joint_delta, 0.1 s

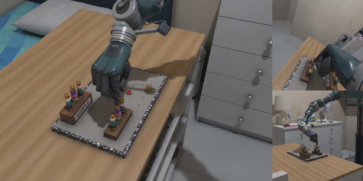R joints 63 25 -101 55 -28 53 81, 532 4 107, -14 34 -93, -1 94 34, 0, tips 21 44 81, 17 48 125, 6 43 74, -10 40 67, -23 39 60. Torso joints 870. Base. Camera 276 401 571, 33 -66 -68, -90 -45 -1

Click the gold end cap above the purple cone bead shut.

R489489503478502506488500t500500501i500499500m500500500r500500500l500500501 B500500500
